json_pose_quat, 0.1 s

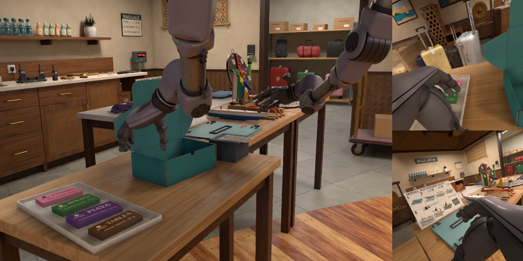R 582 1 184, 27 77 -57, 96 -18 20, 96, tips 15 -12 123, 26 105 124, 5 106 125, -16 106 122, -40 102 103. L 140 436 167, 32 -3 -95, -32 -94 -7, 74, tips 15 -3 125, 25 -92 126, 5 -93 125, -15 -93 122, -38 -93 108. Base. Camera -782 428 406, 97 -13 -22, -14 -99 -2
{"right": {"position": [0.582, 0.001, 0.184], "rotation": [0.218, -0.652, -0.601, -0.406], "gripper": 0.096, "thumb": [0.015, -0.012, 0.123], "index": [0.026, 0.105, 0.124], "middle": [0.005, 0.106, 0.125], "ring": [-0.016, 0.106, 0.122], "little": [-0.040, 0.102, 0.103]}, "left": {"position": [0.140, 0.436, 0.167], "rotation": [0.011, -0.973, 0.168, -0.161], "gripper": 0.074, "thumb": [0.015, -0.003, 0.125], "index": [0.025, -0.092, 0.126], "middle": [0.005, -0.093, 0.125], "ring": [-0.015, -0.093, 0.122], "little": [-0.038, -0.093, 0.108]}, "base": [0.000, 0.000, 0.000]}

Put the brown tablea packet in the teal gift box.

{"left": {"position": [0.100, 0.465, 0.134], "rotation": [0.038, -0.969, 0.232, -0.071], "gripper": 0.076, "thumb": [0.015, -0.001, 0.125], "middle": [0.005, -0.092, 0.125], "ring": [-0.015, -0.092, 0.122], "little": [-0.038, -0.091, 0.108]}}
